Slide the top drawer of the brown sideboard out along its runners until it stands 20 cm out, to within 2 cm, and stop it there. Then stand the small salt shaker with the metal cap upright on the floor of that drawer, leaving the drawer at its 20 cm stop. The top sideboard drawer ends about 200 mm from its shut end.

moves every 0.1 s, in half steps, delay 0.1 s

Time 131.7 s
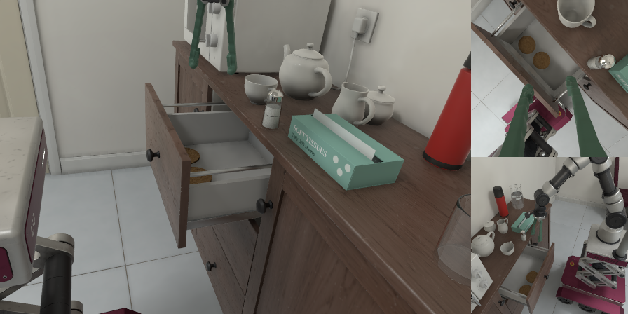C529 R492550429503598520599500484064e449433355

R580476488501462499500
R584476487501462499500
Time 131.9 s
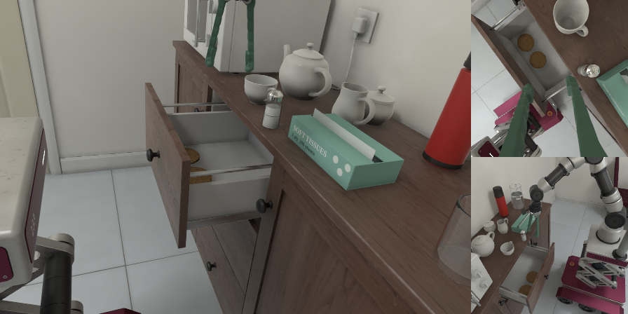C529 R501547428500598520600500497064e455435353

R584480487500466500500
R579486490500472500500
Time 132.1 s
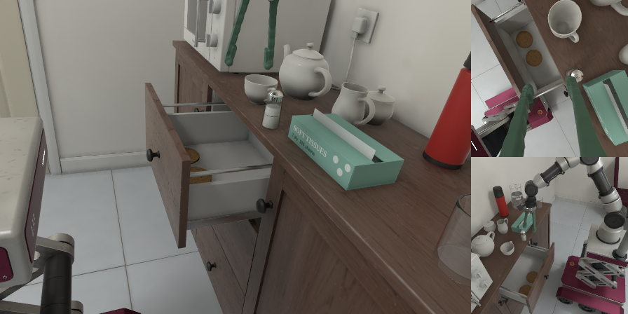C529 R512544426497598520599500515064e461438351

R565502493501480499500
R548520497501486499500
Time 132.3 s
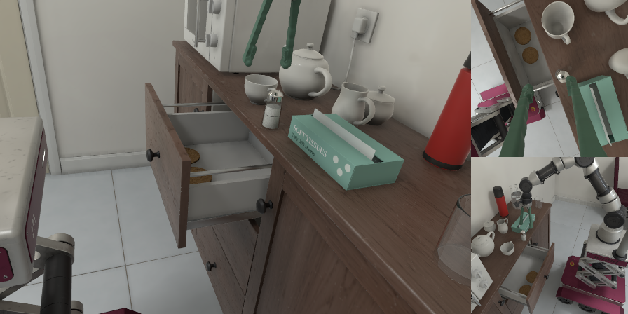C529 R521543426494598520597501524064e468443350

R530532503
R513534506
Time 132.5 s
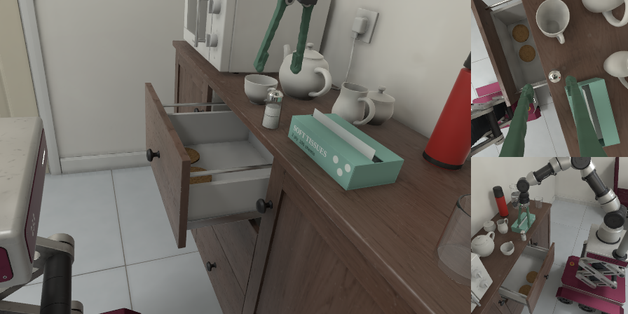C529 R526546425493598520596501529064e472447350

R500524506500500497500
hold
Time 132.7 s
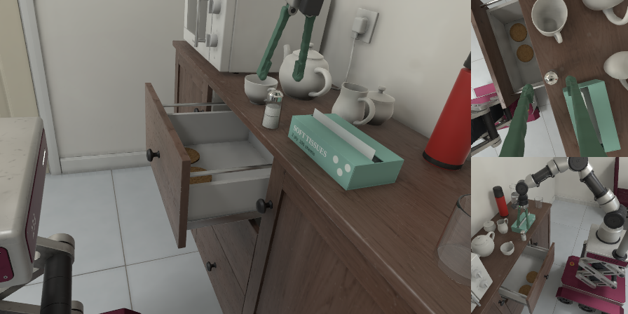C529 R527550426493598520596501529064e475449351

R496500499
hold
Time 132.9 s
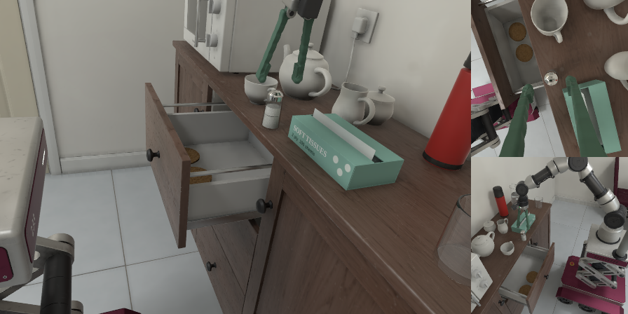C529 R527551426494598520596500529064e475450352

hold
R497512503
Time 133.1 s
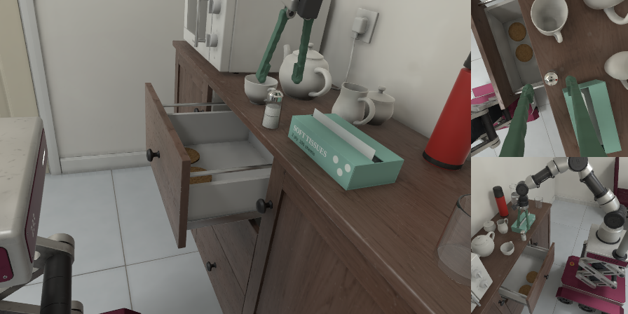C529 R527551426494598520596500529064e475450352

R498528506
R498540509
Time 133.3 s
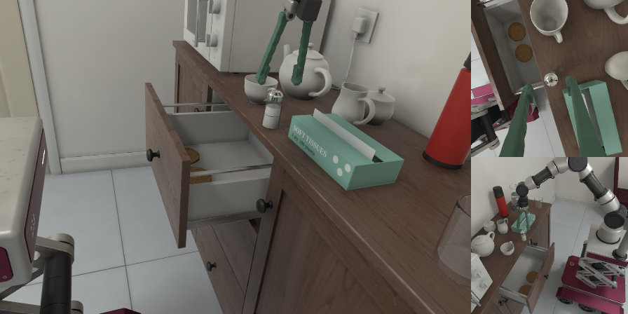C529 R527553427494598520596500529064e475450352

R498542509e544554520
R499540507e542552519
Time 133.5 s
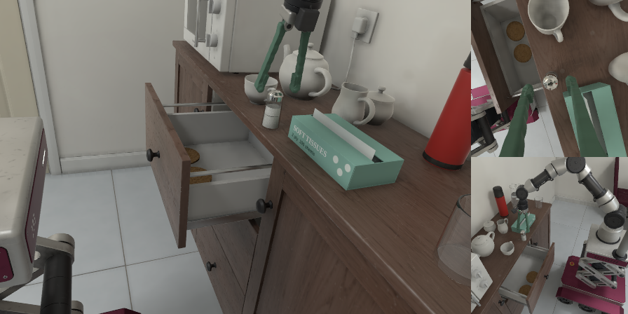C529 R527558428494598520596500529064e477452354

R500534506
R498524506
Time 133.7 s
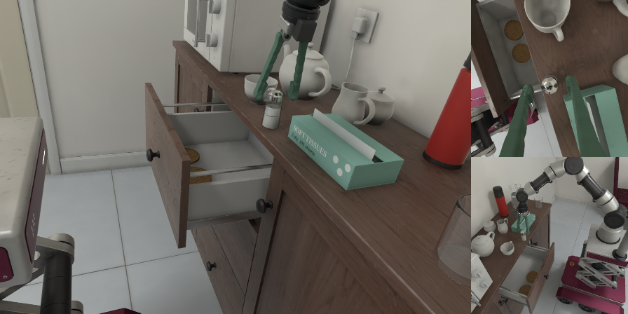C529 R527562429494598520596500529064e479455354

R496518504
hold
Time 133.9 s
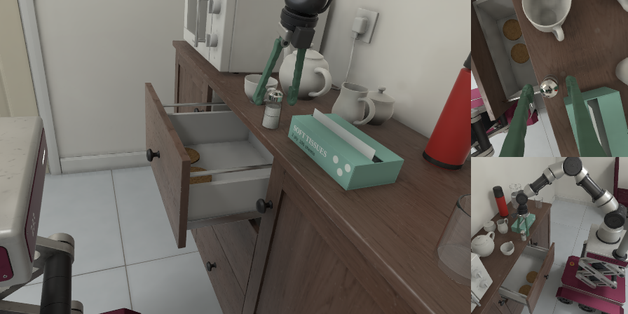C529 R527565430494598520596500529064e480456355

hold
hold
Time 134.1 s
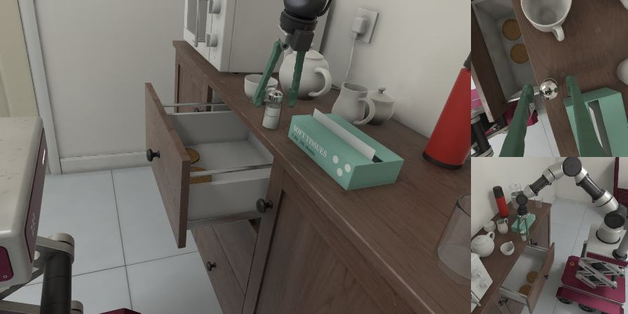C529 R527566430494598520596500529064e481457356

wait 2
R499500499500500500460
R499498499500500500460
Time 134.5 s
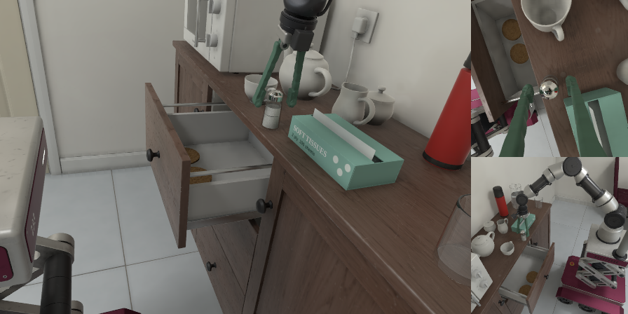C529 R527566430494598520596500529064e481457356

R496498499500500500460
R496498499500500500460
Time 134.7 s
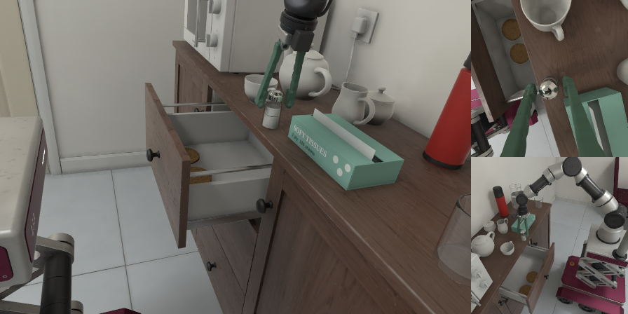C529 R527566430494598519596500529040e481457356

hold
hold
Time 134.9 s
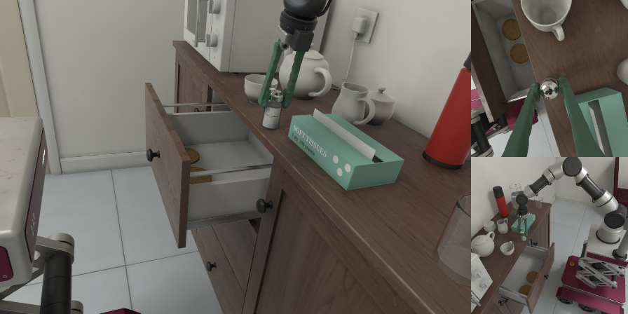C529 R527566430494598519596500529034e481457356

R496490499
R496478499
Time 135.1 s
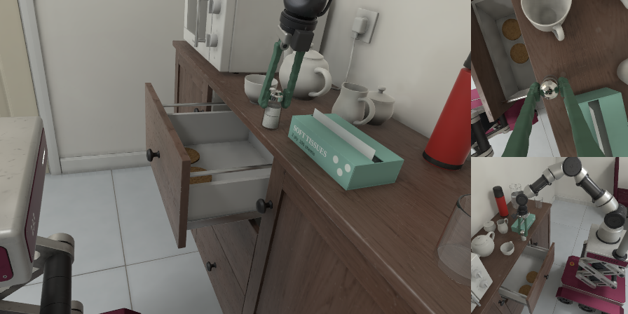C529 R527566430494598519596500529034e481457356

R487462499
R477450498
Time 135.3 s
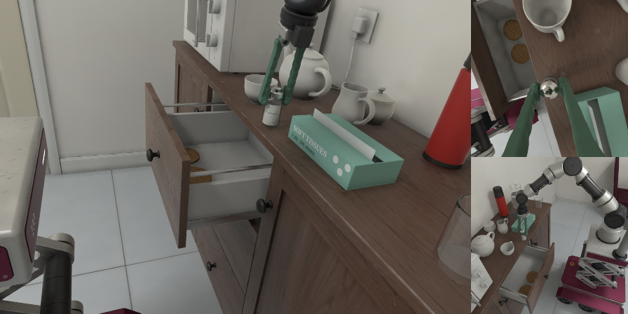C529 R527563430494598519596500529034e480456355

R457450500
R433462500
